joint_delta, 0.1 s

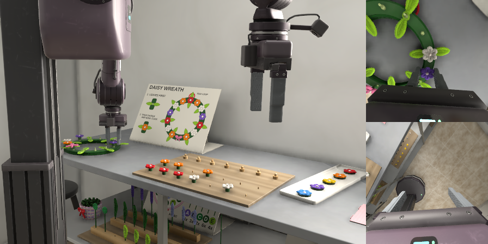R joints -31 120 23 122 -66 16 139, 393 -328 331, 0 0 -100, 0 -100 0, 110. L joints -3 9 97 76 -14 -85 -4, 29 645 39, 0 0 -100, 98 -19 -1, 34. Torso joints 850. Base. Camera 185 -999 434, 9 98 -18, 100 -9 1

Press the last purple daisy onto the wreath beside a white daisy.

R501500500500500500499500 L505499507508497491496494 B500500500
